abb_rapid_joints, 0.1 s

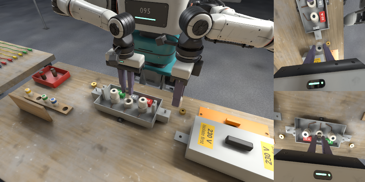R joints 104 4 -98 85 -76 85 -102, 423 49 102, 0 0 -100, 4 -100 0, 20. L joints 94 55 -80 112 -83 102 148, 415 248 134, 0 0 -100, -100 0 0, 34. Torso joints 337. Base. Camera 807 294 521, -65 -34 -68, -45 89 -2
T_ROB_R: MoveAbsJ [103.9,3.8,-97.6,85.4,-75.5,84.8,-102.2], vmax, fine, tool0;
T_ROB_R: g_MoveTo 20.3;
T_ROB_L: MoveAbsJ [94.2,55.3,-79.7,112.1,-82.6,102.0,147.6], vmax, fine, tool0;
T_ROB_L: g_MoveTo 34.4;
Set_torso [336.7];
Set_base [0.0,0.0,0.0];

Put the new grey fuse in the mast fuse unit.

T_ROB_R: MoveAbsJ [103.3,3.7,-98.1,85.3,-76.1,84.2,-102.3], vmax, fine, tool0;
T_ROB_R: g_MoveTo 14.4;
T_ROB_L: MoveAbsJ [94.2,55.3,-79.7,112.0,-82.6,102.0,147.6], vmax, fine, tool0;
T_ROB_L: g_MoveTo 24.5;
